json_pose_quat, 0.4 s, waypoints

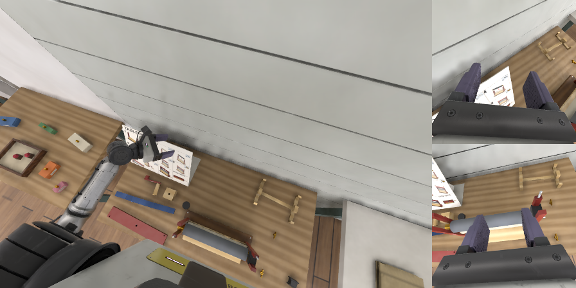R -9 -110 364, 85 0 -53, 0 -100 0, 54. L 357 292 392, 60 -61 -52, -71 -70 0, 70. Base. Camera 212 19 1002, 34 13 -93, 35 -94 0
{"right": {"position": [-0.009, -0.110, 0.364], "rotation": [0.000, -0.876, -0.002, -0.483], "gripper": 0.054}, "left": {"position": [0.357, 0.292, 0.392], "rotation": [0.189, 0.806, -0.335, 0.450], "gripper": 0.070}, "base": [0.000, 0.000, 0.000]}

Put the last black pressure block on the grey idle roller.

{"right": {"position": [-0.005, -0.190, 0.358], "rotation": [-0.103, -0.858, 0.192, -0.465]}}
